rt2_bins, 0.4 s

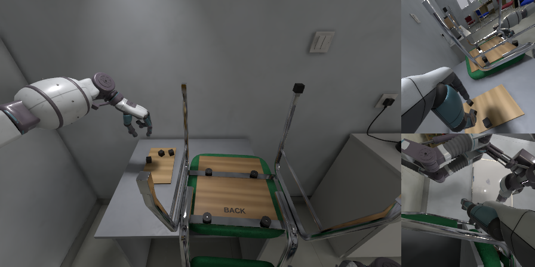R 441 -319 697, 62 69 -37, -61 72 33, 0, tips 83 118 98, 33 101 130, 7 105 137. L 864 276 947, 0 -1 -100, -10 99 -1, 22, tips 21 -29 153, 22 -88 154, 9 -55 92. Base. Head 0 35. Camera 227 0 1399, 81 0 -58, 0 -100 0

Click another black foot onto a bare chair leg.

0 128 128 128 128 128 128 255 128 128 128 128 128 128 128 128 128 141 138 55 129 128 141 207 128 128 128 128 128 128 128 128 128 128 128 128 128 128
